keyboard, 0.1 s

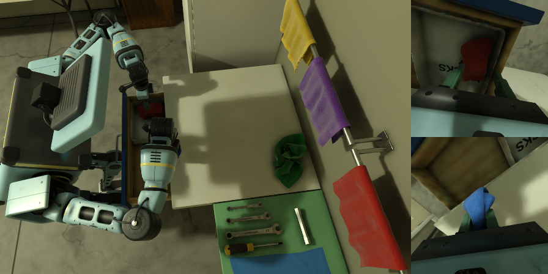R -151 1018 438, 0 100 0, 27 0 96, 23. L -291 1110 749, 0 100 1, -12 -1 99, 66. Base. Camera 1212, -1 90 45, 100 1 0

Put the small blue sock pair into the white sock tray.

R> a8 f1 w8 q1 x1 L> a1 r13 w7
